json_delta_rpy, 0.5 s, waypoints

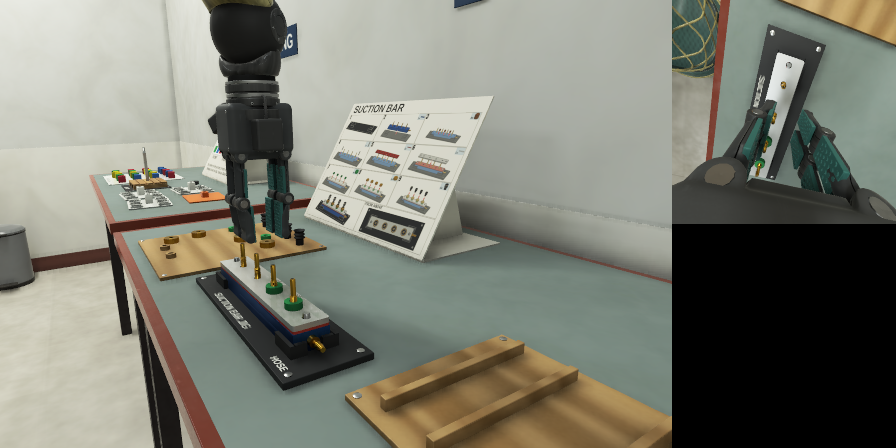R 668 -172 888, 0 0 -100, 100 -9 0, 32. Camera 421 -679 1019, 57 79 -24, 81 -59 -2

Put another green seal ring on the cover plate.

{"arm": {"position": {"x": 58.1, "y": 192.5, "z": 2.2}, "rotation": {"roll": 0.2, "pitch": 0.0, "yaw": 0.0}}}
